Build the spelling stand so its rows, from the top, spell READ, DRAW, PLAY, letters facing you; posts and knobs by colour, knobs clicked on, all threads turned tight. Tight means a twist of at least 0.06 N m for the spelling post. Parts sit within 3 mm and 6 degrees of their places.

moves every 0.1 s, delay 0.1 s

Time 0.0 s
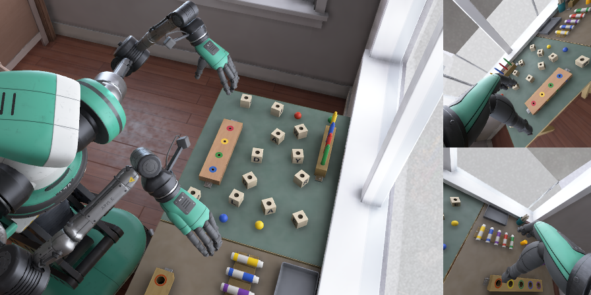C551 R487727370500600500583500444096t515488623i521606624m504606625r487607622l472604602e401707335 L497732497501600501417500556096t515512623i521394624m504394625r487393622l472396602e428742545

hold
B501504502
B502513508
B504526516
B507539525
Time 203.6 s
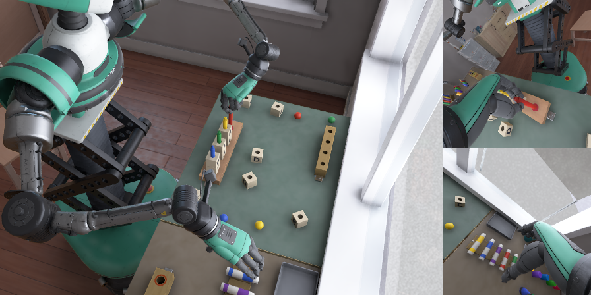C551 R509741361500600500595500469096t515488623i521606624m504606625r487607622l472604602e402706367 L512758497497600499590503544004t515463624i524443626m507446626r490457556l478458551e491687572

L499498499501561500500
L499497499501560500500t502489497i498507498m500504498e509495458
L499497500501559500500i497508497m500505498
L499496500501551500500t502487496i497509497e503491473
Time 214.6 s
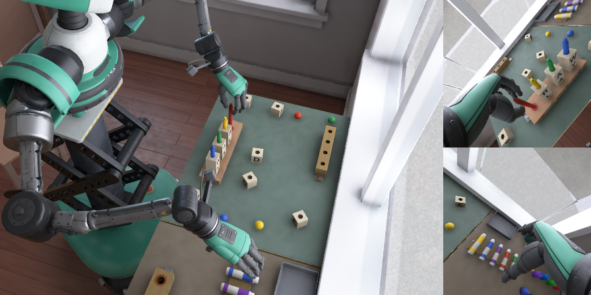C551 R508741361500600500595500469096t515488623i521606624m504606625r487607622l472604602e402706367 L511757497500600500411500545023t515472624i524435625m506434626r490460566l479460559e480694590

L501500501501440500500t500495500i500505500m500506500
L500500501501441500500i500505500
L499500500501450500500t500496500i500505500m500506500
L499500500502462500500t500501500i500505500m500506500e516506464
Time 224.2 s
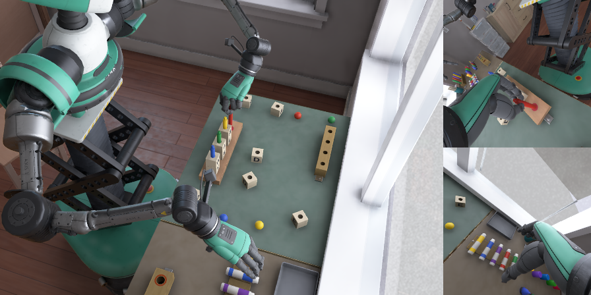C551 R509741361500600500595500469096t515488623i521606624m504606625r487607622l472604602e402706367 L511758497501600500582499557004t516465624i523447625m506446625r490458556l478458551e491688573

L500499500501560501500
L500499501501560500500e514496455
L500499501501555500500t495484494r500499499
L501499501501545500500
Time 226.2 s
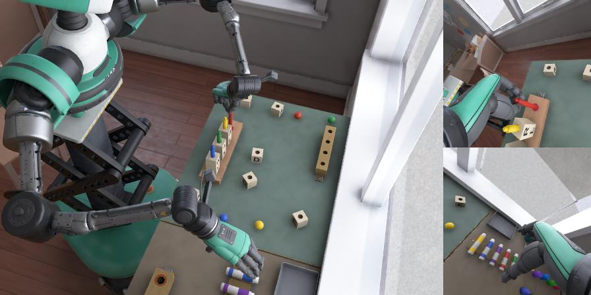C551 R508741361500600500595500469096t515488623i521606624m504606625r487607622l472604602e402706367 L511758497500600500547500412000t508462623i526447626m506451624r490457556l478458551e498685548

hold
Lt504491497i497507497m499504498
Lt500501500i500500499m500500499
L502500501i500499500m500499500
Lt501501500i500499500m501498500
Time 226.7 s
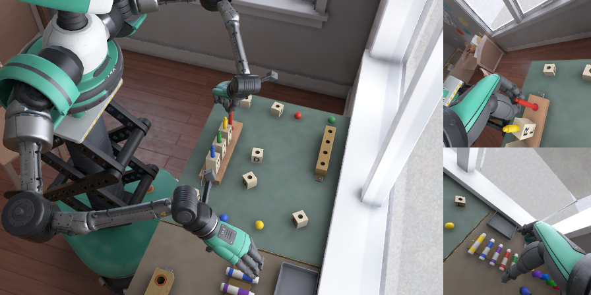C551 R508741361500600500595500469096t515488623i521606624m504606625r487607622l472604602e402707367 L511758497500600500547500412000t508463623i526446626m506451624r490457556l478458551e498684547

Lt501501500i500498500m501497500
Lt500502500i500498499m501496500
Lt503508501i500489500m501485501r500500503l500501502
Lt504508501i498487499m500481501r500501504l501502505
Lt505505501i498492500m500481501r500502507l500501504
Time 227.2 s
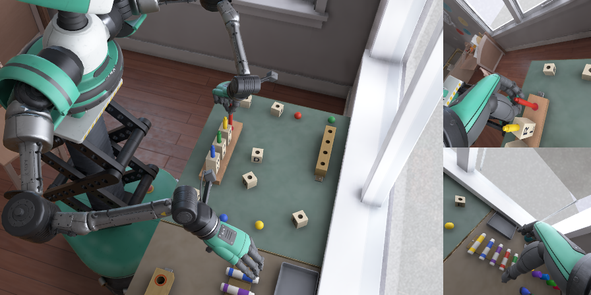C551 R508741361500600500595500469096t515488623i521606624m504606625r487607622l472604602e402707367 L511758497500600500547500412014t510469624i526438626m507442624r490458557l478459552e498684547

Lt504501500i498498500m500494501
Lt503500500i499502500m500502501r500500503l500500502
Lr500500502
L499500500500493500500r500500502
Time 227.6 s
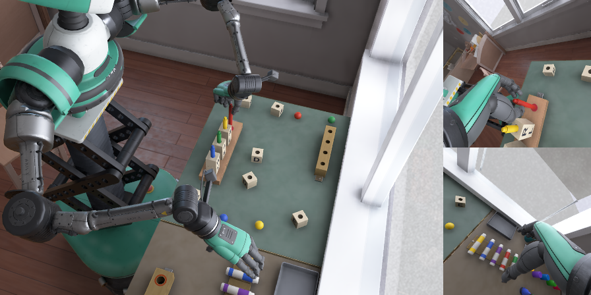C551 R509741361500600500595500469096t515488623i521606624m504606625r487607622l472604602e402707367 L511758498500600500548500412024t514471624i524433625m507431625r490459563l478460556e498684548

L500500500500482500500r500500502l500500502
L500500500500468500500r500500502
L500499500500455500500e498505514
L499499500500446500500
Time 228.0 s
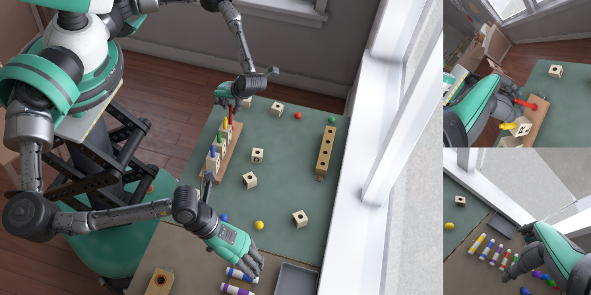C551 R509741361500600500595500469096t515488623i521606624m504606625r487607622l472604602e402706367 L511758497500600500572500431023t515472624i524434625m507434625r490459566l478460558e498687550

L500499500500444500500l501501501e495503527
L500500500500444500500
L500500500499444500500
L499500500499443500500t500496500i500504500m500505500e485501544
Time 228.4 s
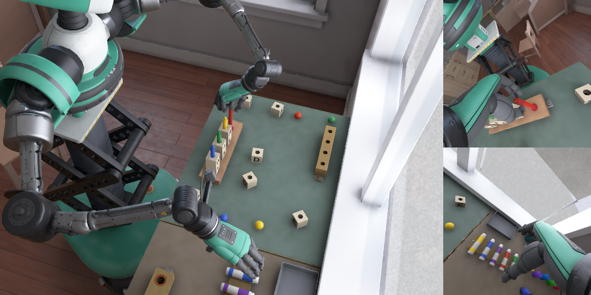C551 R509741361500600500595500469096t515488623i521606624m504606625r487607622l472604602e402706367 L511758497501600501600500492023t515472624i524434625m507434625r490459566l479461559e496688559

L500499500499443500500
L500498500499449500500t500496500i500505500m500505500
L500499500499458500500t500496500i500505500m500505500
L499500500499472499500t500496500i500505500m500505500e486497523
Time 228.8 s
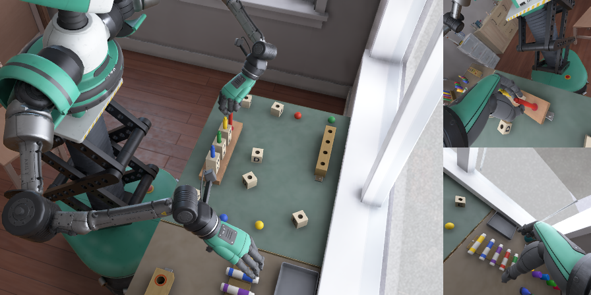C551 R509741361500600500595500469096t515488623i521606624m504606625r487607622l472604602e402706367 L511758497500600501578500563015t515468624i524438625m507439625r490459566l479461559e490688576

L499500500500487500500t500496500i500505500m500505500
L500499500500497500500t500501500i500505500m500505500
L500500499500500500500i500505500m500501500
L500500500500506499500t501493498i499502499m500502498
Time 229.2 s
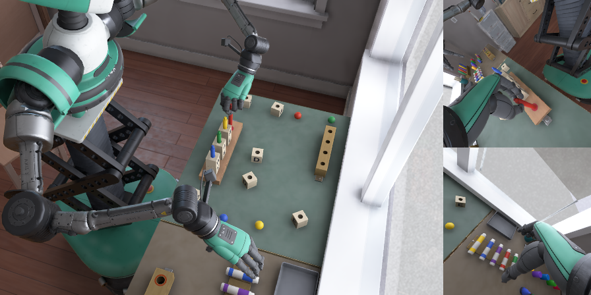C551 R509741361500600500595500469096t515488623i521606624m504606625r487607622l472604602e402706367 L511758497500600500559500581008t515467625i524444626m507444626r490459566l479461559e486687582

L500500501500517500500t502484496i498504498m499505497r500500497l500500498
L500500501500531500500t502482494i498505497m499507496l501500497
L499500500500543500500t501485495i498507497r500500497e519501465
L499500499500550500500i499509497m500507497r500500497l501499497
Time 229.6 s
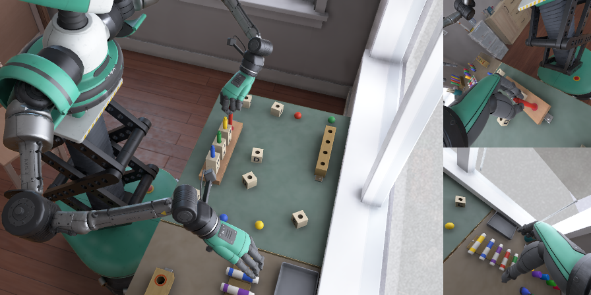C551 R509741361500600500595500469096t515488623i521606624m504606625r487607622l472604602e402706367 L511758497501600500580499560005t516463624i524443626m506445625r490460564l479461557e491688574

L499499500500553500500t499484494i498510496m500507497r500500497e517497458
L498500501501553500500t498482493i498512495m500507497r500500497l500500498
L499499501501553500500t496480492i497512495r500500497l500500498
L499499502501548500500t494481492i497512495l500500498e508497468
